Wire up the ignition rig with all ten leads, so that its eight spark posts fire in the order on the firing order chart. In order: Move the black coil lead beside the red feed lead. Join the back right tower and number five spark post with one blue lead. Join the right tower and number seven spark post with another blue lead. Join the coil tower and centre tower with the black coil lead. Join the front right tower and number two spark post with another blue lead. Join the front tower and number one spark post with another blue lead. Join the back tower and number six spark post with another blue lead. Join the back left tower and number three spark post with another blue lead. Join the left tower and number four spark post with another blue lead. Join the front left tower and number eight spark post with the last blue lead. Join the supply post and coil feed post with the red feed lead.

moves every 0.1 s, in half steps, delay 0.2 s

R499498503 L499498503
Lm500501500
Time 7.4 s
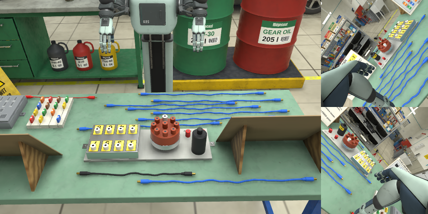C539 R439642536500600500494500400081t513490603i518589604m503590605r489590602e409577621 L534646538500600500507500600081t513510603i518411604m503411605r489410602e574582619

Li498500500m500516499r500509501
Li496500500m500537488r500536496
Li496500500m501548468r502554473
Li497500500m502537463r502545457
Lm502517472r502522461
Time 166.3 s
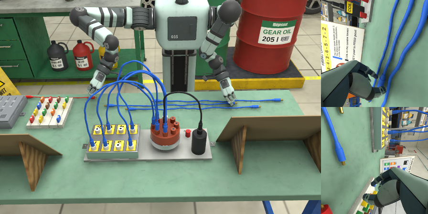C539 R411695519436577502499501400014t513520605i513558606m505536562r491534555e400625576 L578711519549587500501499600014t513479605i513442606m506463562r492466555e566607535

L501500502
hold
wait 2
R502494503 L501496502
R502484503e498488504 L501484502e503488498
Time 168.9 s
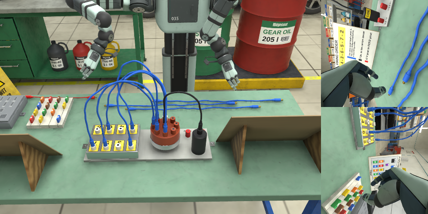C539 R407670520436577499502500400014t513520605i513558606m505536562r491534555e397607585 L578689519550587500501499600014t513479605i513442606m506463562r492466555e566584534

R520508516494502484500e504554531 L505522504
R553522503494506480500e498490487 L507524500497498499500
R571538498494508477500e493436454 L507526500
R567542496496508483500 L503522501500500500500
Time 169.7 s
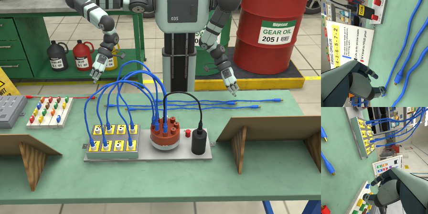C539 R420681523449586495498493400014t513520605i513558606m505536562r491534555e400601576 L579698519550587500500500600014t513479605i513442606m506463562r492466555e563595531

R538548489504498514500 L504512502
R540552488504498514500 L501512502
R537560490506498516500e634552394 L499514503
R532562493504500514500e632554420 L501514504
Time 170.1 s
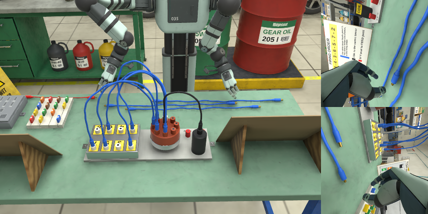C539 R428692520441581498499497400014t513520605i513558606m505536562r491534555e425600543 L579701519550587500500500600014t513479605i513442606m506463562r492466555e562598530

R521546496501500509500e594538454 L502512503
R510526501e552516480 L501506502
R504510502
hold
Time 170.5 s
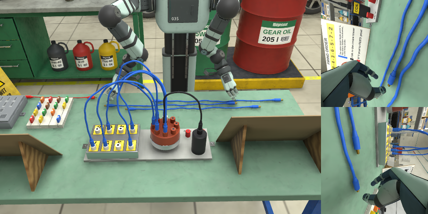C539 R432702518435576500499499400014t513520605i513558606m505536562r491534555e444608532 L580704519550587500500500600014t513479605i513442606m506463562r492466555e562600530

hold
hold
R501508502 L498510501t500499500i500501500
R501518502501500502500e514510496 L496520501t500493498i500507498
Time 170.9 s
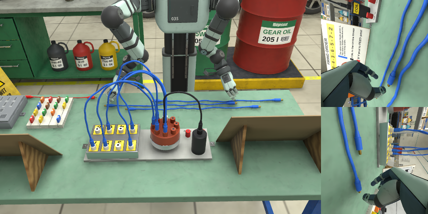C539 R432703518435576500499499400014t513520605i513558606m505536562r491534555e447609531 L579704519550587500500500600014t513479605i513442606m506463562r492466555e562601530

R501526502e524512493 L493526500t500498500i500502500
R501526502503498501500e528512491 L494528499t500494499i500506499
R501522502e526510492 L497524499t501488497i502511497m500500498r500500498
R502516503500500500500e521510496 L499518503t500502500i500499500m500500501r500501500
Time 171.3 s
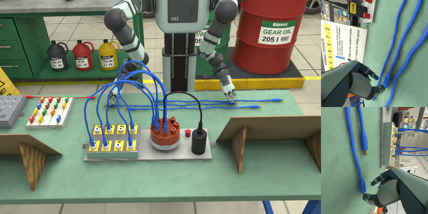C539 R432707518435576500499500400014t513520605i513558606m505536562r491534555e450611530 L578708519550587500500500600008t513475604i513446605m506463562r492466555e561604529

R502512503e511512495 L499514503m500500501
R502510503e506508501 L499512503t500509502i498492502r500500501
L502508503t501505501
L503504505t502502501i500499500
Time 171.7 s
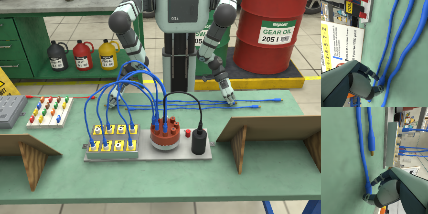C539 R432711518435576500500500400014t513520605i513558606m505536562r491534555e454613529 L578712519550587500500500600008t511476604i513446605m506463562r492467555e560608529

R501498502
hold
Lt503501500
Rt500503500i500498500 Lt502498500
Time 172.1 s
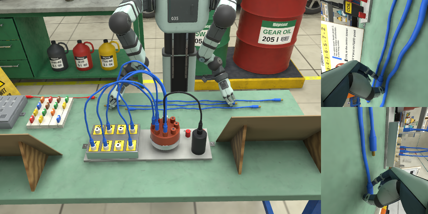C539 R432712518435576500500500400014t513520605i513558606m505536562r491534555e455614528 L578712519550587500500500600011t511478605i513445605m506463563r492466555e560609529

Rt500506500i500495500 Lt502494500i500503500
Ri500494500 Lt501495500
Rt500506500i500494500 L502502503t501494500i500503500
Rt499506500i500494500 Lt500495500i500504500
Rt500505500i501494500 Lt500499500
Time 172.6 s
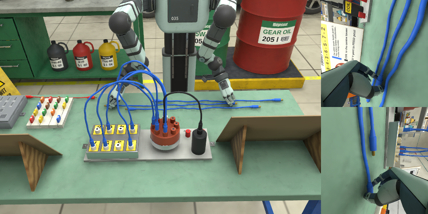C539 R432712518435576500500500400007t513525605i513554606m505536562r491534555e455614528 L578713519550587500500500600006t512474605i513447605m506463563r492466555e560610529

Rt500505498i501494498 Lt501492497i501507498m500500499
Rt501513495i502486495m500500498r500500498 Lt502485494i502514495m500500497r500500497
Rt503521491i504479490m500500497 Lt502487495i502511496
Rt503523490i504479490r500500497 Lt501490497i501509497m500500497
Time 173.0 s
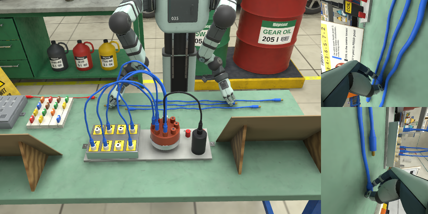C539 R432712518435576500500500400004t513527605i513551606m505536562r491534555e455614528 L578713519550587500500500600003t512472604i513448605m506463562r492466555e560610529

Rt502523490i504478490m500500497 Lm500500497r500500498
Rr500500498 Lr500500498
Rm500500497r500500498 Lm500500497r500500498
Rt503523491r500500498
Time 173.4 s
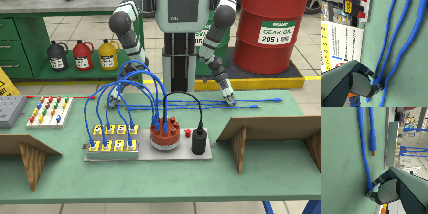C539 R432712518435576500500500400002t513529604i514550605m505537559r491534552e455614528 L578713519550587500500500600003t512471604i513448605m506463558r492466552e560610529

Li502510497m500500497r500500498
R502498503m500500497r500500498 L501498502
R502488503499500496500 L499488503498500504500
R502474503496500491500 L499476503497500509500m500500498r500499498
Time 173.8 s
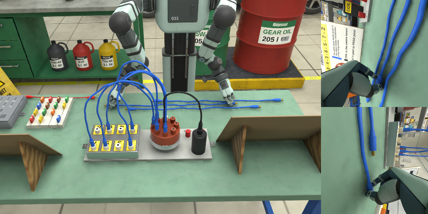C539 R432712518435576500500500400002t512529604i514550605m505537557r491534550e455614528 L578713519550587500500500600003t512471604i513448605m506463555r492466550e560610529

R501460502494500484500m500501498r500501498 L499462503496500515500
R504454502492502477500 L497454502494500523500
R504462502490502471500 L494462499493498529500
R504474499488504467500e421430548 L492474496492498532500m500499499r500499499
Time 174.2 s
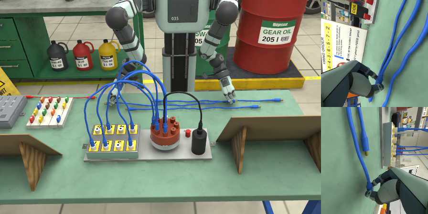C539 R432706518442581498500497400002t512529604i514550606m505537554r491535548e447603531 L577707519542591498500502600003t512471604i514448605m506463553r492465548e565601529

R506484494486504468500t505523491r500501499e425450550 L490486492492498532500
R506490491486504468500e449464539 L488492489491498530500
R507492488486506468500e478480522 L484496487489498531500
R509492484485508467500e488496511 L479496483491496533500
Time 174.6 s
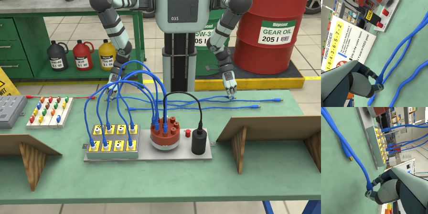C539 R434702517462592491496488401003t513529605i515550606m505538553r491535547e432591541 L575702517521598493497508600003t512471604i514448605m506462552r492464547e579594530

R511492481484510465500e482512509 L476496478490496535500
R509492477481512464500 L471494474490496535500t502489497i501511497
R508494476482512466500 L467494469489494534500t502487496i501513496
R508496473482514466500 L463494467489494534500t502489497i501511496
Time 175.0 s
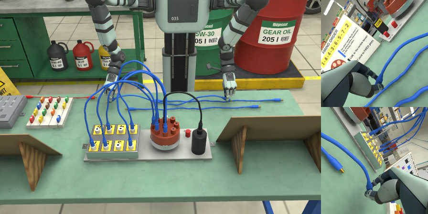C539 R436701512484597481486479403003t514529605i515550606m505538553r491536547e428592544 L569702512497599486491514599003t512471604i514448605m506462552r492464547e596593533

R508494466481516467500 L460492462491494533500t502490497i502510497
R508490461483518471500 L460488450489492531500t502488496i502512496
R507486452482522473500 L459486441490490528500t502490497i502509497
R504480445481524474500 L459482434491490525500i501509497
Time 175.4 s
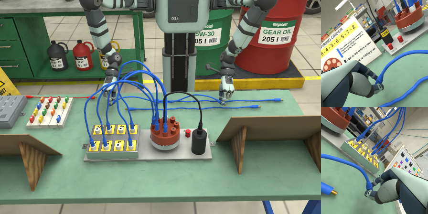C539 R438699505505595469469472409003t514529605i515550606m505538553r491536547e423596546 L561700504475594478483518597003t512471604i513449605m506462552r492464547e599596534

R503474440482526476500 L457474428489490524500
R505466439483526478500 L459466427489490524500
R511454440486528478500 L460454428491488523500
R516444441486528478500 L462444432491488523500
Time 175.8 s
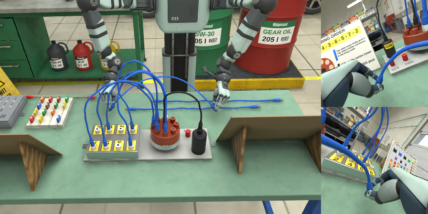C539 R439695492515588455448468421003t514529605i515550606m505538553r491536547e419598549 L551696488460586469472521594003t512471604i513449605m506462552r492464547e598598533

R521446438486528478500 L457442435492488524500
R528460433490528478500 L450448439495490525500
R537476425492528477500 L440456442499492527500
R545492420493526476500 L429464447500494529500
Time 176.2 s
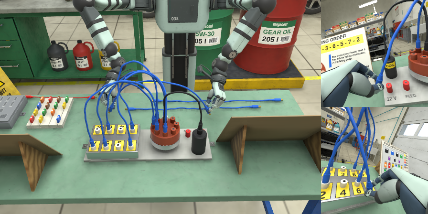C539 R442684477518580442427471438003t514529605i514550606m505538553r491536547e415603551 L541684473449576460460520589004t513471605i513449605m506462552r492464547e596599532

R551504418496526472500 L424466450500494529500
R547506419496526472500 L422468451500494529500t501488496i502510496
R533508423496524476500 L426474453501496526500t500490497i501509497
R515510428497522478500 L433484453500496522500t501489496i502510496
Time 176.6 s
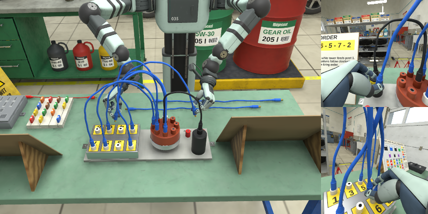C539 R449683462520574436413483453003t514529605i514550606m505538553r491536547e423611543 L527677462437566458453511588004t513471605i513449605m506462552r492464547e591602530

R501510437497520481500t501523490i503477490 L447496456500496514500
R494512444496516483500 L461506459499498510500t501486496i502512496
R492510459498510489500 L476510471500500507500t501484495i502514495
R497506478498506494500 L487510484t501490497i501509497
